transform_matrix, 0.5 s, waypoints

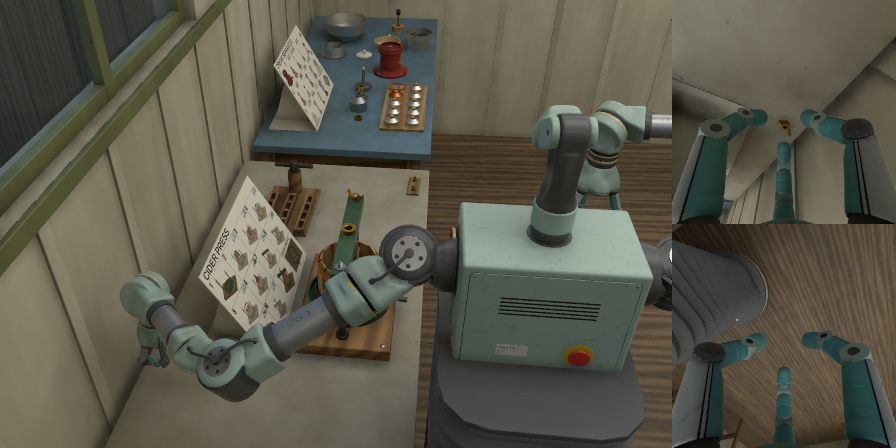R 405 -166 1054, -3 1 -100, 57 -82 -2, 48, tips 0 -32 146, 28 16 147, -28 16 147. L 127 749 821, 23 6 -97, -81 56 -16, 44, tips 0 30 146, 26 -15 147, -26 -15 146. Base. Camera -824 213 1926, 79 12 -60, 13 -99 -2
right matrix: 0.818 0.575 -0.026 0.405 0.575 -0.818 0.012 -0.166 -0.014 -0.025 -1.000 1.054; gripper: 0.048; thumb: 0.000 -0.032 0.146; index: 0.028 0.016 0.147; middle: -0.028 0.016 0.147
left matrix: -0.535 -0.813 0.230 0.127 -0.826 0.561 0.061 0.749 -0.179 -0.157 -0.971 0.821; gripper: 0.044; thumb: 0.000 0.030 0.146; index: 0.026 -0.015 0.147; middle: -0.026 -0.015 0.146
base: 0.000 0.000 0.000

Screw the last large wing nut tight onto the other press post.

right matrix: 0.818 0.575 -0.025 0.404 0.576 -0.818 0.011 -0.165 -0.014 -0.023 -1.000 1.054; index: 0.029 0.016 0.146
left matrix: -0.535 -0.812 0.235 0.211 -0.825 0.561 0.060 0.788 -0.181 -0.162 -0.970 0.767; middle: -0.026 -0.015 0.147
